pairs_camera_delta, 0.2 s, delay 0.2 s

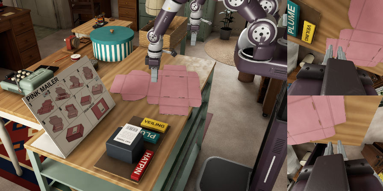R 304 -325 1605, 1 83 55, 15 -55 82, 18. L 54 -85 1290, 1 83 55, 14 -55 82, 18. Base. Camera 1689, 0 -83 -56

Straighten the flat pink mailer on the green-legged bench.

R: position x=+0 y=+81 z=+76 rotation rx=+0.5 ry=-1.6 rz=-0.5 | L: position x=-2 y=+74 z=+53 rotation rx=+0.2 ry=-1.0 rz=-0.2
